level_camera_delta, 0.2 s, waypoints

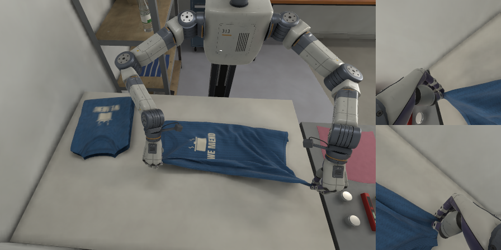R -143 784 303, 0 100 0, -7 0 -100, 0, tips 15 31 124, 21 46 124, 5 46 125, -12 47 122, -28 49 109. L 456 720 184, 0 100 -1, 7 1 100, 0, tips 15 -42 125, 22 -52 126, 4 -48 126, -12 -47 122, -28 -49 109. Base. Camera 1641, -2 84 54, 100 2 0

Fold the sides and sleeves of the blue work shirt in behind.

R498487511500500500500t505539481i497479489m500489494r500500500l500500500 L502484514500500500500t506459476i497524488m501512492l500500500 B500500500
